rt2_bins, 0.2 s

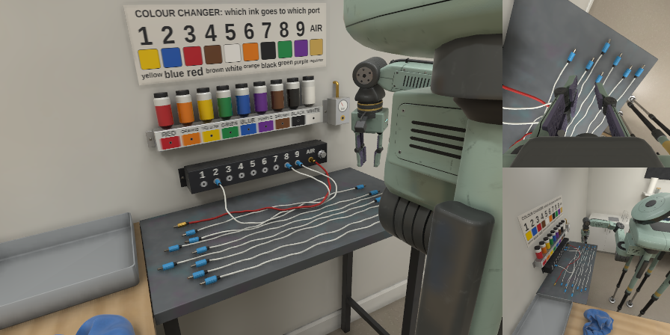R 614 -259 126, 7 -12 -99, -88 -47 -1, 30. Base. Camera -10 360 416, 88 -35 -33, -40 -91 -8

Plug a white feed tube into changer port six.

0 115 112 120 129 130 98 192 128 128 128
